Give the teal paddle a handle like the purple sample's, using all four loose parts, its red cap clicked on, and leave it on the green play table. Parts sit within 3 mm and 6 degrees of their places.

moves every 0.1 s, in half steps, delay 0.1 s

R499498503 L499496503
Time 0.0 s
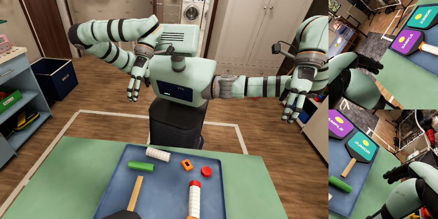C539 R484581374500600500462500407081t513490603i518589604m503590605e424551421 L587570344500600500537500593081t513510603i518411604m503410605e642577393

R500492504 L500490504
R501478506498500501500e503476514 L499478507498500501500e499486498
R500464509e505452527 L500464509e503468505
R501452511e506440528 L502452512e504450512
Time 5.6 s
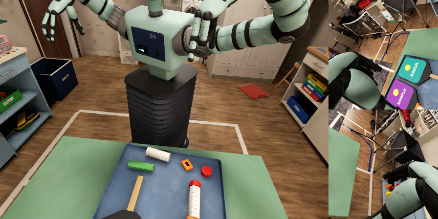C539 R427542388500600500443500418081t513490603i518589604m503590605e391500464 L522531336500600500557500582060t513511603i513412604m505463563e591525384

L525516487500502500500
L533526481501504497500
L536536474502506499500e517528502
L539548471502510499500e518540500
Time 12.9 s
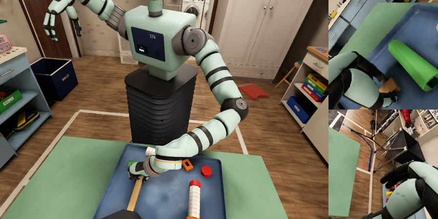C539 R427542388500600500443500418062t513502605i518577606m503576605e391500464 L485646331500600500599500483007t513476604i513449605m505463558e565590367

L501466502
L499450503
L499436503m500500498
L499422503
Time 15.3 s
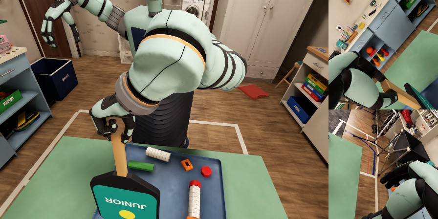C539 R425547386510599493443500418062t513502605i518576606m503576605e386505465 L481563304500600501599500483008t513476604i513449605m505462553e544546352

R471550484481502472500 L490464512498502501500
R471552484480500470500 L484456522498504501500
R471552484480500470500 L475462534499508498500
R471552484480502470500 L466478543499510498500
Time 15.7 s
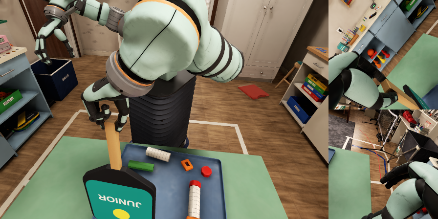C539 R419559381531593479443500418062t513502605i518576606m503576605e376519469 L478556307500600500598500481008t513476604i513449605m505462553e541543352

R470552482478502471500 L457492552500514500500
R472552481478502471500 L449498561501516502500
R473552483479502473500 L442498571501518502500
R473554483479500473500 L436498579500520500500
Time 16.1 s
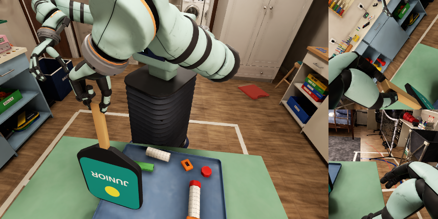C539 R413570376550579465442500419062t513502605i518576606m503576605e368534475 L468555319500600500595500470008t513476604i513449605m505462553e538543352

R473554483478500471500 L431498584500522500500
R472552481478502471500 L429498585500522500500
R474554480480502470500 L432496581501522502500
R475554482480502470500 L439498573501520502500
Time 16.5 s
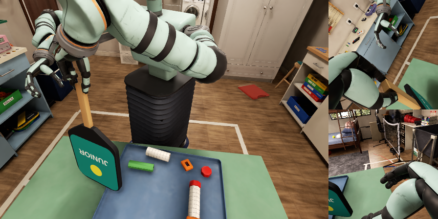C539 R407584370567557452441500419062t513502605i518576606m503576605e365555479 L450555339500600500588499453008t513476604i513449605m505462553e528544352

R477550483479502473500 L449500563502516499500
R480544483481502476500 L458502554500514500500
R485534488486502482500 L466514543501512502500
R492522493490502489500 L475528534501508502500
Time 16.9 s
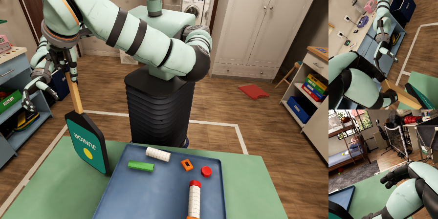C539 R402593366575538445441500419062t513502605i518576606m503576605e367568480 L440557351501600500582499443008t513476604i513449605m505462553e520545354

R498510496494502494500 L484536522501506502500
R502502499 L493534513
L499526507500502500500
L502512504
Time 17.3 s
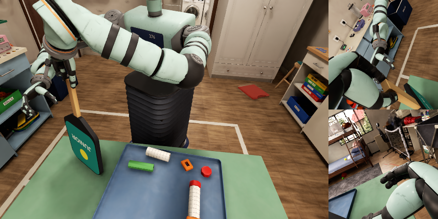C539 R401595365575534444440500420062t513502605i518576606m503576605e367571480 L437564354500600500581500441008t513476604i513449605m505462553e518550354

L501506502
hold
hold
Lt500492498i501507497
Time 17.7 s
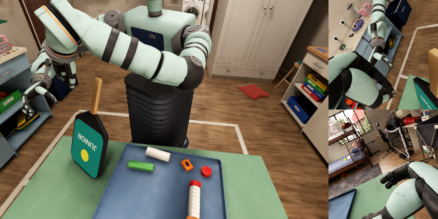C539 R401595365575534444440500420062t513502605i518576606m503576605e367571480 L437566354501600500580500441000t514466602i514458602m505462553e518552354

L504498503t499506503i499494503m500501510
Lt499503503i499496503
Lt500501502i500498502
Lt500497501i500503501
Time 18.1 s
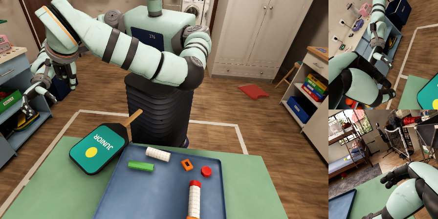C539 R401595365575534444440500420062t513502605i518576606m503576605e367571480 L437566354500600500580500441000t513470604i514454605m505463561e519552354

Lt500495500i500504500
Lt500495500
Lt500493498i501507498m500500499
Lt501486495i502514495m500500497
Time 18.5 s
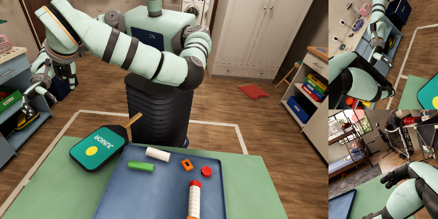C539 R401595365575534444440500420062t513502605i518576606m503576605e367571480 L437566354501600500580500441000t513466605i514456606m505463562e519552354

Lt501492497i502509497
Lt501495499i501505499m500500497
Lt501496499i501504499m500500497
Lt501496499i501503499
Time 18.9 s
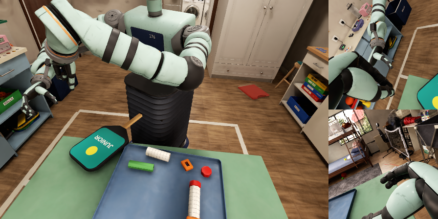C539 R401595365575534444440500420062t513502605i518576606m503576605e367571480 L437566354501600500580500441000t512466605i514458605m505463558e519552354

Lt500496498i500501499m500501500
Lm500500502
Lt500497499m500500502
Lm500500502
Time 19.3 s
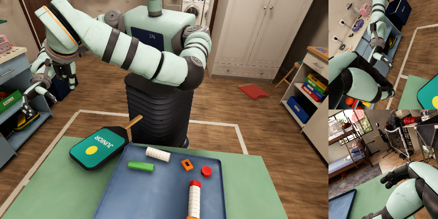C539 R401595365575534444440500420062t513502605i518576606m503576605e367571480 L437566354501600500580500441000t512467605i514459605m505463560e519552354

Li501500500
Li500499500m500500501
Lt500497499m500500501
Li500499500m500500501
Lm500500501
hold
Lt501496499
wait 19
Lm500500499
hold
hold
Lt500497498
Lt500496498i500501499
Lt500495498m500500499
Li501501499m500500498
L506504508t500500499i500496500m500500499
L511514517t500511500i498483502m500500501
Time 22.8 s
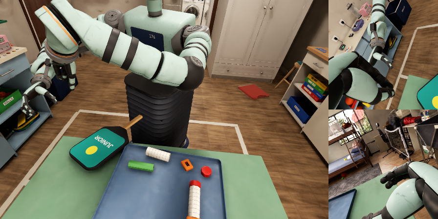C539 R401595365575534444440500420062t513502605i518576606m503576605e367571480 L437566354501600500580500441000t512467604i515459605m505463560e519552354

L518530529499500498500t500519500i499477502m500500503
L527546542498500496500t500518500i498477501m500500503
L535560554498500496500i499484499
L540568563498500496500
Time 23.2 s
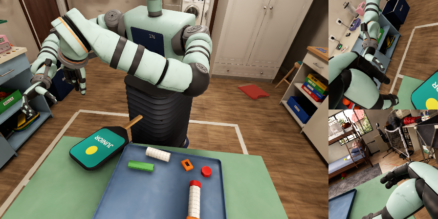C539 R401595365575534444440500420062t513502605i518576606m503576605e367571480 L442575362502600499581498441020t512484604i514439608m505463562e527559353

L542572566t500501500
L541576569498502496500t501500500i500501498
L541574569
L541574569500500496500t501499500
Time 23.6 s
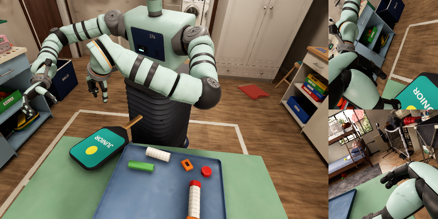C539 R402595365575534444440500420062t513502605i518576606m503576605e367571480 L450590374504600497580495441026t512487604i513433606m505463562e534567353

L542574566499500494500e526552516
L542574566t500499501i499501500
L540574567498502496500
L540574567497500495500t500499500
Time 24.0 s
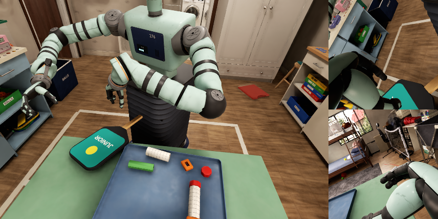C539 R401595365575534444440500420062t513502605i518576606m503576605e368571480 L460609391507600495580492441023t513486604i513436605m505463562e542581357

L540574567498500496500
L540574567498502496500
L537568562498500496500
L533558555498500496500e518554534
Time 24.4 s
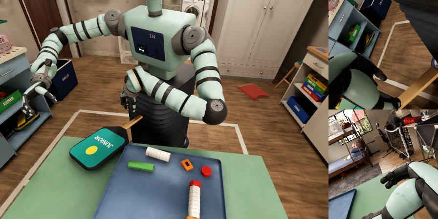C539 R401595365575534444440500420062t513502605i518576606m503576605e368571480 L468624403510599493579488440022t513485604i512436605m505463562e546590362

L526540541
L516524526
L507510512
hold
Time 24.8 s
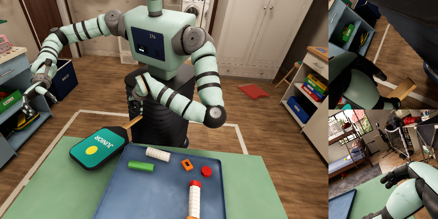C539 R402595365575534444440500420062t513502605i518576606m503576605e367571480 L473634412511599492579487441022t513485604i512436605m505463562e550599368

hold
hold
L503498501498500501500
L503500501
L501506502
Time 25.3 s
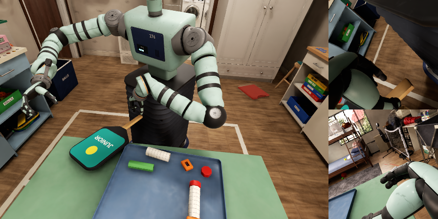C539 R401595365575534444440500420062t513502605i518576606m503576605e367571480 L473635413511599492579487441022t513485604i512436605m505463562e550599368

L500512500
L500520500499500498500
L501526502
L501526502
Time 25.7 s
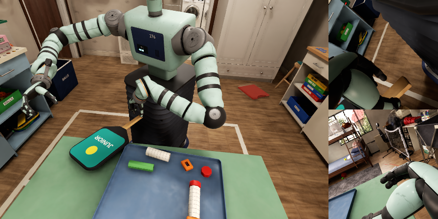C539 R401595365575534444440500420062t513502605i518576606m503576605e367571480 L473640412512599492579486441022t513485604i512436605m505463562e551601370

L501524502
L501518502
L500512500
L501506502
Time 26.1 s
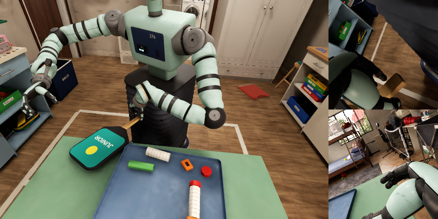C539 R402595365575534444440500420062t513502605i518576606m503576605e367571480 L473644412512599492579486441022t513485604i512436605m505463562e551603372

hold
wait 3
L502498499
L504500498
hold
